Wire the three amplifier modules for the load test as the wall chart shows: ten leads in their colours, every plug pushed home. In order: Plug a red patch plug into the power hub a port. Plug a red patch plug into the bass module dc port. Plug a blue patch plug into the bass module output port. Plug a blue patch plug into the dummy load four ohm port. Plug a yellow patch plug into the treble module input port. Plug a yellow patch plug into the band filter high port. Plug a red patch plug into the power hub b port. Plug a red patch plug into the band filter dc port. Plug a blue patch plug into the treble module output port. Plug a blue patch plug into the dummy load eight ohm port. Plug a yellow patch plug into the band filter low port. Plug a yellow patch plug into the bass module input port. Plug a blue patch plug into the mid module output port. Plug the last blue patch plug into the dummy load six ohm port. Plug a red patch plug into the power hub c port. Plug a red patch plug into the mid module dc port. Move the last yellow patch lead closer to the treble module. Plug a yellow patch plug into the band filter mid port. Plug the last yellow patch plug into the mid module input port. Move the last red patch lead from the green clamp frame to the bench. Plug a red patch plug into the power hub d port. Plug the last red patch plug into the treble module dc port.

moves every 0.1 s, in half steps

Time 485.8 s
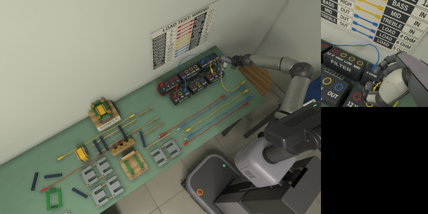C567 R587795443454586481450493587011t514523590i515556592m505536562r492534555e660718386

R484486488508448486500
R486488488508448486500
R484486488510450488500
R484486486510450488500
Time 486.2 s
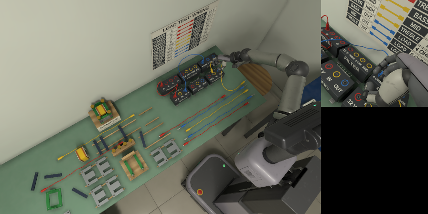C567 R585793441468591473426494567011t514523590i515556592m505536562r492534555e655717387

R484486486510450490500
R484486486512448490500
R486488486512448492500
R486488486512448492500
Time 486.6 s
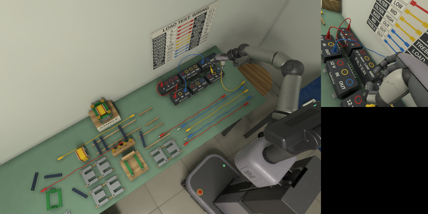C567 R583791439481594472410495543011t514523590i515556592m505536562r492534555e651718389

R484488484512448492500
R484488484514448494500
R484488484514448494500
R486488484514450496500
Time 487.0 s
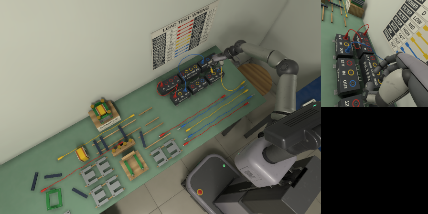C567 R582790438491596474402496520011t514523590i515556592m505536562r492534555e646719390

R486486484514450496500
R486486484516448498500
R486488484516448500500
R486488484516448500500
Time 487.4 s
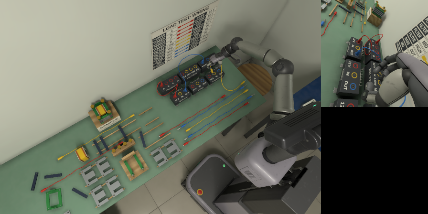C567 R580788436499598482401497488011t514523590i515556592m505536562r492534555e641720391

R488488484514452500500
R490490488510466500500
R494494492506480500500
hold
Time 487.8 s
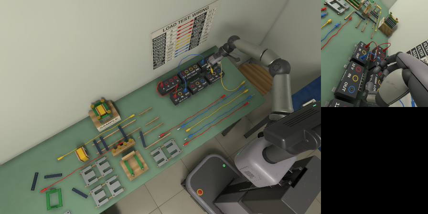C567 R578787434502599487404498471011t514523590i515556592m505536562r492534555e638720391

hold
hold
hold
B501496500
B506484498
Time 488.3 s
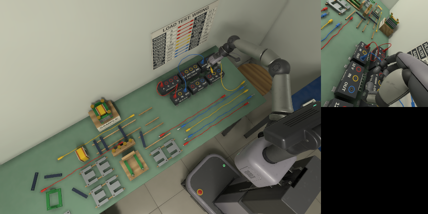C567 R578787434502599488405498470011t514523590i515556592m505536562r492534555e638721392

B511469496
B515458495
B516456495
B514463496
